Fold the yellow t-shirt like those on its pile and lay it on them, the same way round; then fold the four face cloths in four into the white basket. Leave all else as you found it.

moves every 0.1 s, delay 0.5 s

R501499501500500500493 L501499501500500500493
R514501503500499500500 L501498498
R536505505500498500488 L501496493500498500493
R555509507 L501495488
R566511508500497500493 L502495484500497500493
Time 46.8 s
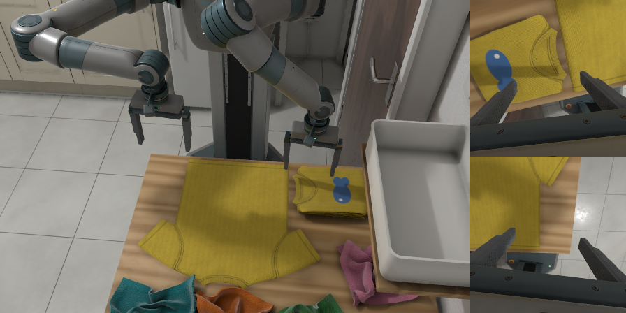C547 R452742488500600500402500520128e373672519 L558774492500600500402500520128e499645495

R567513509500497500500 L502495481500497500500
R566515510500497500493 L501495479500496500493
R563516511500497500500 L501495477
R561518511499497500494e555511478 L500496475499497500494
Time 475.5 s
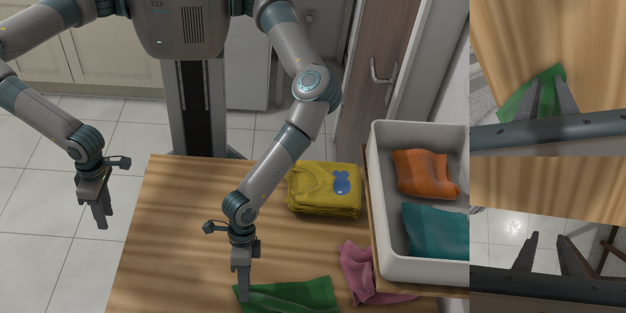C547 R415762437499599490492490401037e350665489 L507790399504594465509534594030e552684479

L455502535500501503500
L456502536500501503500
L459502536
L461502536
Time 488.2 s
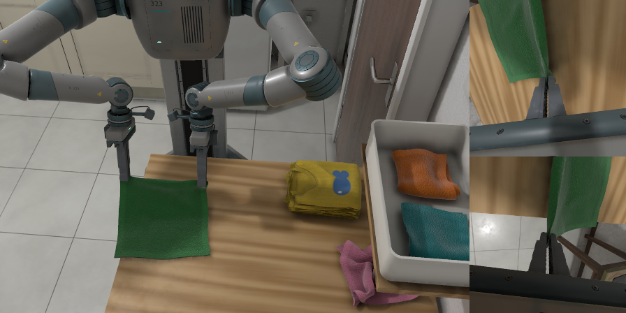C547 R420772482497593462492462408006e347675490 L477773478497592462507539592004e550671479

hold
hold
hold
R500491489502499500500 L501491494502499500500
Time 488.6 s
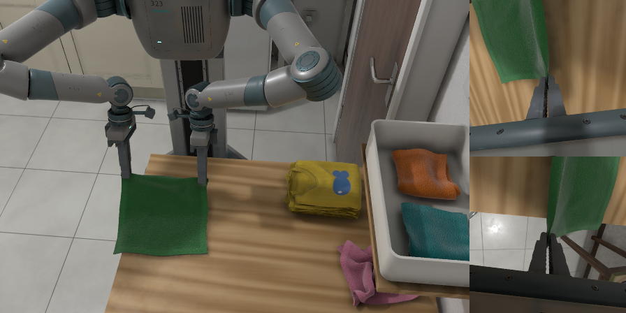C547 R420773486498594467492467406006e347675490 L477774481497594467507533594004e550671479

R501483478504498500500 L502483486504498499500
R501480467506497500500 L502480477506498499500
R501484464507497499500 L502484472507497499500
R501493461510498499500 L502493468511498499500
R500500459514499499500 L501500464515499499500
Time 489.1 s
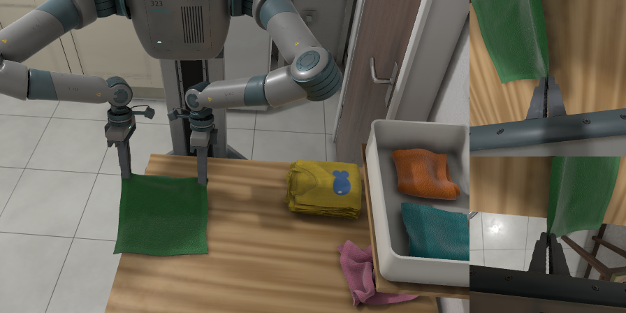C547 R420773486498595468492468406006e346675491 L477774481497594467507533594004e550671479

R501507458518500499500 L500506460518500500500
R501512458519500498500 L500511457519500500500
R502517458519500498500 L501517457519500500500
R501521459518500498500e527524483 L501522458519500500500
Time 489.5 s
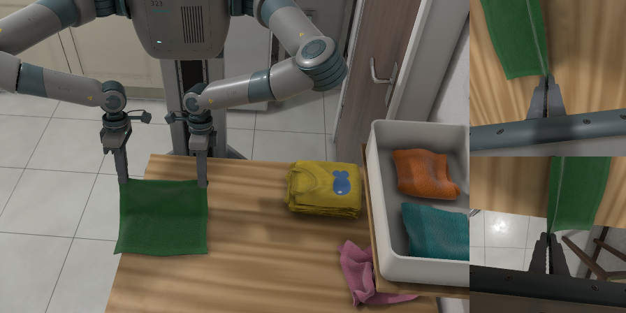C547 R420768476499597474495474404006e345667492 L478769474499596473505527596004e553665480

R501525461518500499500e533529481 L500525461518500499500
R501526464517500499500 L500526465518500499500
R501525469515500499500 L500525470515500499500
R500523475513500499500 L500522475513500500500
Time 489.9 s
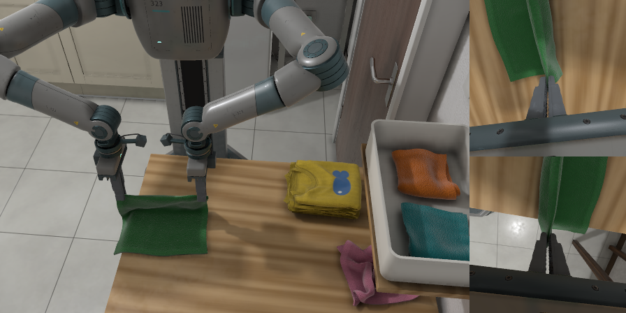C547 R420771462499600494495494400006e347666491 L478771460500600493505507600004e553665480

R500520480512500499500 L500520479511500500500
R500518483511500499500 L500518483511500499500
R499516486510500499500 L500517486511500499500
R499514490510500499500 L499515490510500499500
